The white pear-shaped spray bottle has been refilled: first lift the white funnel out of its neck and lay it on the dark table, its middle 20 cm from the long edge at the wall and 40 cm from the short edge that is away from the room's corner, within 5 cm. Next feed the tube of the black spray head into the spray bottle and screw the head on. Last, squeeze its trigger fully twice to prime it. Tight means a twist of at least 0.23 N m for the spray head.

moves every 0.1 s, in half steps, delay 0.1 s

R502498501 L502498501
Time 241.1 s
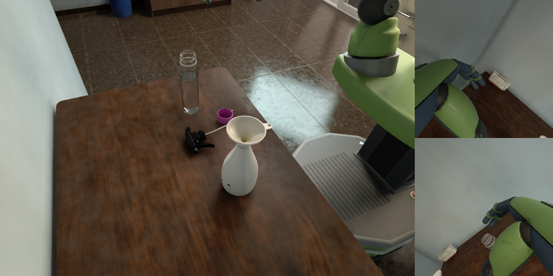C547 R519572451497527404400500503118t515472641i523610644m506610644e618500517 L586570301423550539541493591118t515527641i523390644m506390644e708497351

R502498492503498502500 L495504504500502500500
R503498479506496506500t500501500 L488510509499504502500m500501500
R505496452515494511500i500499500m500499500 L470526520501508503500t500497501i500502500
R504496424524490518500t500501501i500498500m500498500 L453540530501512505500t500494502i500505501m500502500
R507494396533486523500i500499500m500499500 L434556543501516505500t500498501i500503500m500502500
R507494375540482527500t500501501i500498500m500497500 L422568552502520508500m500502500
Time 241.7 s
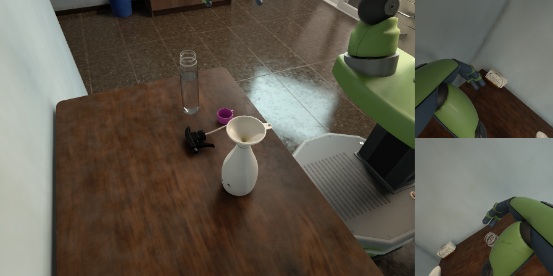C547 R520573442499536407400493498118t515475642i523609644m506609644e617500515 L580575305424548543546493589116t515523642i523393644m506391644e701497345

R509494364543482529500t500499500i500499500m500499500 L414574557502522508500t500502499i500499499m500501500
R510494358544482532500t500501500i500498500m500498500 L412576558501522510500m500501500
R513494357546480533500t499500500i500501500m500501500 L409576558501522510500
R514494356546480533500t500501500i500499500m500499500 L409576558501522510500t500499500i500501500m500502500
R513494357544480532500t500499500i501500500m499500500 L409576558502522508500t500500501m500501500
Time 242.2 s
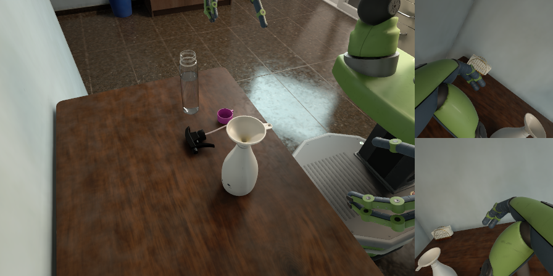C547 R521574412500565424406474478118t515474642i523608644m506608644e612499507 L561591318429543556560495579117t515525642i523393643m506393644e677503329

R513496357544482532500t500501500i500499500m500499500 L411576559502522508500
R512496364542482531500 L417572556500520507500
R514498372539482529500 L430568550500518507500
R513498381538484526500 L440564544500514507500
R514498379537484528500 L451572537501512505500
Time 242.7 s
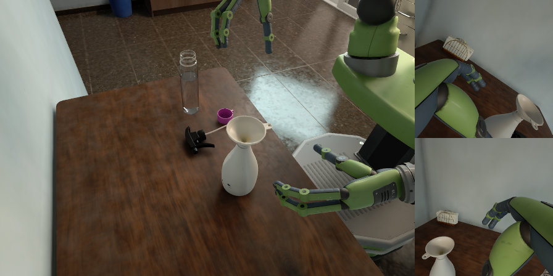C547 R523575385493584445417465457116t515476642i523607644m506607644e606499492 L544606329436539566572498570116t515525642i523394643m506394644e657513320

R512498371540482530500e509506364 L459580532
R509508372539482529500e507514363 L472584525499504502500
R507520384534486524500e504522373 L482578520
R501538413524490518500 L490560513
R494546441514494512500 L495540509500500500500
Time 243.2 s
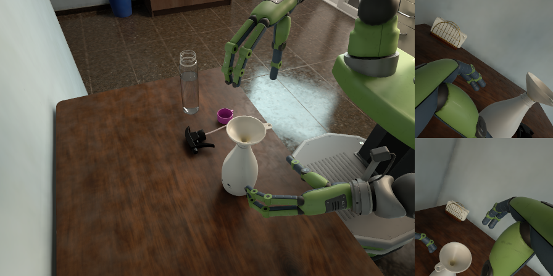C547 R524577359481593470431465437116t515476642i523607644m506607644e607501464 L535623336440538570576500565116t515525642i523394643m506394644e640525315

R491544467 L499520506
R493534484
R496520495
R499508502500500500500
R501500503
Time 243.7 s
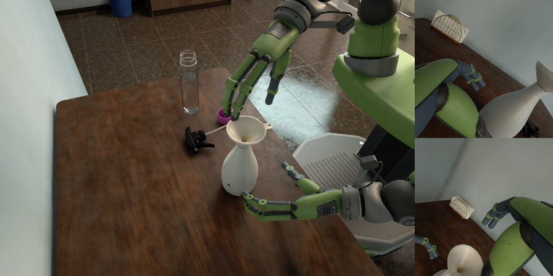C547 R523586351476594475434466433116t515476642i523607644m506607644e607504451 L535628337440538570576500565116t515525642i523394643m506394644e636529314

hold
hold
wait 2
R501496505 L502496504
hold
hold
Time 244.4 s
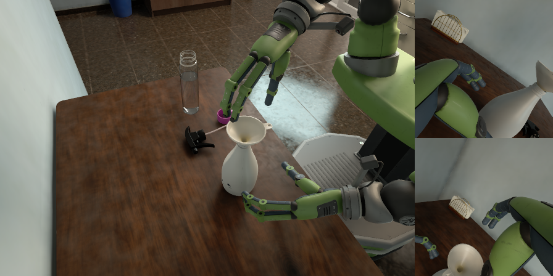C547 R523586351476594475434466433116t515476642i523607644m506607644e607504451 L535628337440538570576500565116t515525642i523394643m506394644e636529314

L501496503
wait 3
R502512501t500501501i500498500m500498500
R501530498t500502501i500497500m500497500
R503552495
R502564492t500504500i500498500m500498500
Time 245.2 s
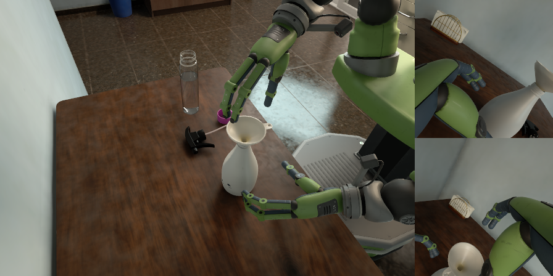C547 R523588351476594475434466433114t515477642i523605644m506605644e608505450 L535628337440538570576500565116t515525642i523394643m506394644e636529314

R501564494t500503501i500498500m500499500
R501556498t500506502i500495501m500498500
R502542501t500501500i500499500m500499500
R502530501t500504500i500498500m500498500
R502516501t500506501i500496500m500498500
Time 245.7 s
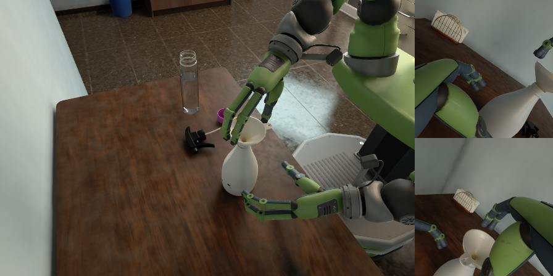C547 R523601350476594475434466433104t515483644i523601644m506603644e612509438 L535628337440538570576500565116t515525642i523394643m506394644e636529314

Rt500497499i500501500m500499500
Ri500502500
Rt500498499i500498500m500497500
Rt500504502i500490500m500492500
R501498503t500510501i500489500m500488500
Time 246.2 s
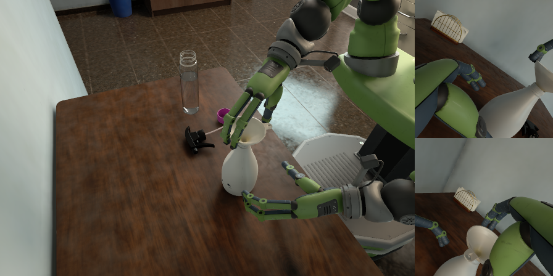C547 R523603350476594475434466433104t515482643i523600644m506601644e612510436 L535628337440538570576500565116t515525642i523394643m506394644e636529314

Rt500509500i500489500m500488500
Ri500496500m500495500
Rt500504499i500497500m500496500
Rt500504498m500498500
Rt500499500i500499500m500499500
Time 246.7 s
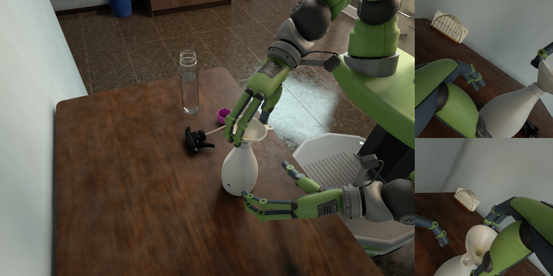C547 R523603350476594475434466433084t515489643i523588644m506588644e612510436 L535628337440538570576500565116t515525642i523394643m506394644e636529314

Rt500503503i500495499m500497499
Rt500507504i500492499m500496499
Rt500509503
Rm500497500
R501496503t500507500i499494500m500496500
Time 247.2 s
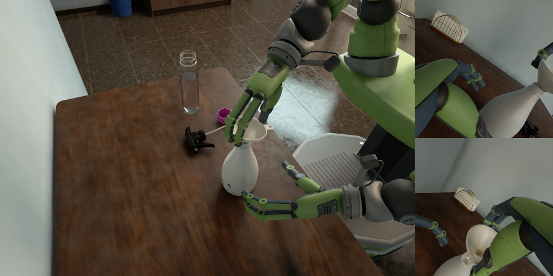C547 R523603350476594475434466433079t515492646i523585643m506586643e612510436 L535628337440538570576500565116t515525642i523394643m506394644e636529314

R501484503t500506500
R501468503
R501448503
R501436503
R501436503
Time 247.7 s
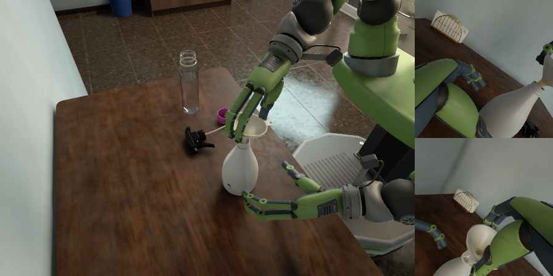C547 R523597350476594475434466433081t515490644i523586644m506586644e610507442 L535628337440538570576500565116t515525642i523394643m506394644e636529314

R501448503
R501468503
R501484503
hold
hold
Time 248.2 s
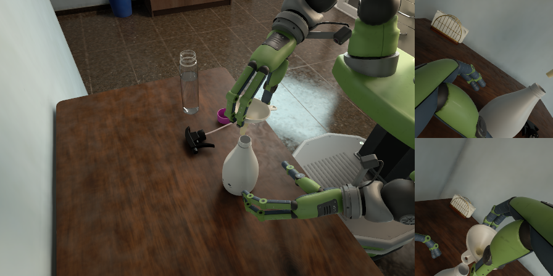C547 R523589350476594475434466433081t515490644i523586644m506586644e608506448 L535628337440538570576500565116t515525642i523394643m506394644e636529314

hold
hold
R489498503503498506500
R475498504509498512500
R448496502518496522500
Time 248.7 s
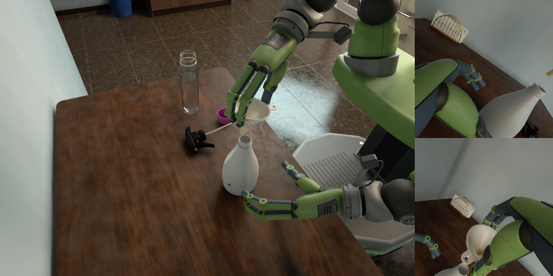C547 R521589350475594476435465432081t515490644i523586644m506586644e608506446 L535628337440538570576500565116t515525642i523394643m506394644e636529314

R422496504526494531500
R397496503533492542500
R384502505538490547500t501509502m500497499
R382516504538490547500
R389534505535490543500
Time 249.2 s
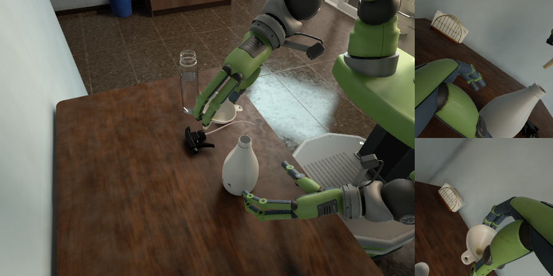C547 R501589351451587495449466421081t515491644i523586644m506586644e604515434 L535628337440538570576500565116t515525642i523394643m506394644e636529314

R399562504531492539500
R410582504527492534500
R420598503523494532500e525654355
R426602504521494528500e517672369
R427606502521494528500e503686391
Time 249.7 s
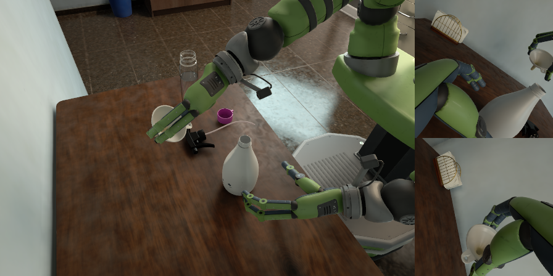C547 R478605353430571509461473412081t515491644i523587644m506587644e606542407 L535628337439538570576500565116t515525642i523394643m506394644e636529314

R426610504521494528500e483688421
R428612505519494527500e471684446
R435610504517496523500e467672469
R449600505513496517500e466646487
R463590504507498511500
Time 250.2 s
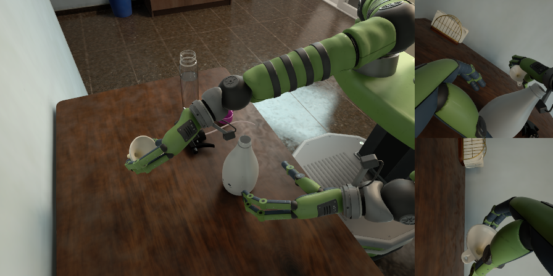C547 R463625353418556515469480407081t515491644i523587644m506587644e602572396 L535628337440538570576500565116t515525642i523394643m506394644e636528314

R476570505503498506500
R486552504
R493532505
R496516502t500507502i500494499
R499506502t500503501i500498500m500499500
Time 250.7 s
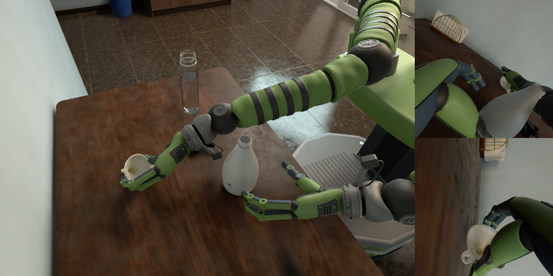C547 R457641353416551516471482406081t515491644i523587644m506587644e598591396 L535628337440538570576500565116t515525642i523394643m506394644e636529314

Rt500499502i500501500m500501500
Rt501504502m500501500
Rt500498499i500502500m500502500
Rt500496498i500503500m500503500
Rt500498500i500506500m500506500
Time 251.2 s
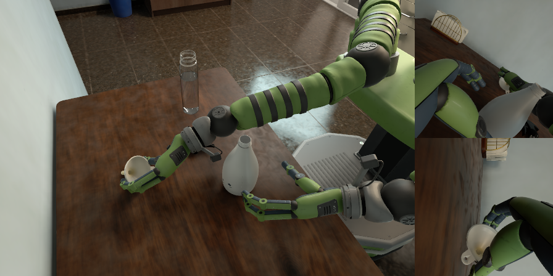C547 R457642353415551516471481406084t516490645i523589644m506589644e597592396 L535628337440538570576500565116t515525642i523394643m506394644e636529314

Rt500489498i500511500m500512500
Rt500490498m500510500
Rt500493498
Rt500500499m500501500
Rt500501500
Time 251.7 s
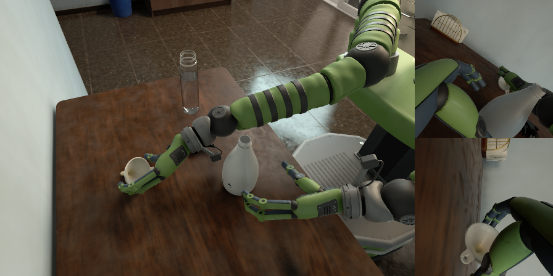C547 R456641353415551516471481406106t515479643i523600644m506601644e597591396 L535628337440538570576500565116t515525642i523394643m506394644e636529314

hold
Rt499500499
hold
hold
hold
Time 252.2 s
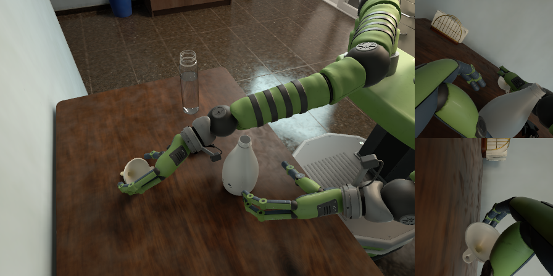C547 R456641353416551516471481406104t515481643i523600644m506601644e597591396 L535628337440538570576500565116t515525642i523394643m506394644e636529314

hold
R503484502501500498500
R508468502501498494500
R513436501500496488500
R516416500500494484500i500499500e479368529
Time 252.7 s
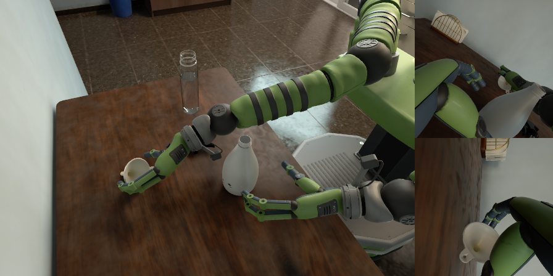C547 R457639353416553516471483406104t515482643i523601644m506601644e597584397 L535628337440538570576500565116t515525642i523394643m506394644e636529314

R519410499501494482500e473358542
R518418501501494482500e468372551
R517426503500494484500
R515428502500494484500t500501500i500499500m500499500e466398563
R517430507501492482500e472416557
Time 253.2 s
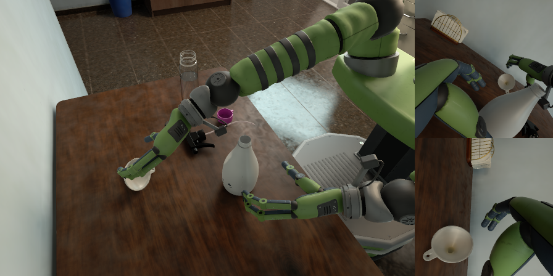C547 R461622353423562513474487404104t515482643i523600644m506601644e592557407 L535628337440538570576500565116t515525642i523394643m506394644e636529314

R520432514500492479500m500499500e489438540
R521438524501492478500e501460522
R521438528502492476500t500501500i500499500m500499500
R527426541503488467500
R537414556503486455500m500499500
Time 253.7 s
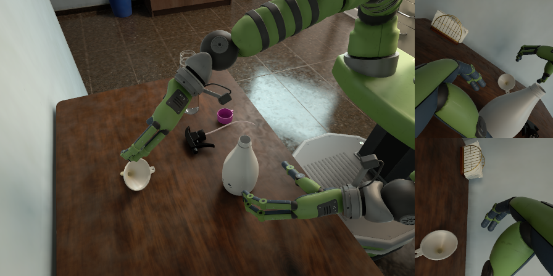C547 R465608355433574508478491403101t515483643i523599644m506599644e591545414 L535628337440538570576500565116t515525642i523394643m506394644e637529314

R548422569503484446500m500499500
R553448572503482442500t500501500m500499500
R559494571503482442500
R559534566504482445500
R562568561502482448500
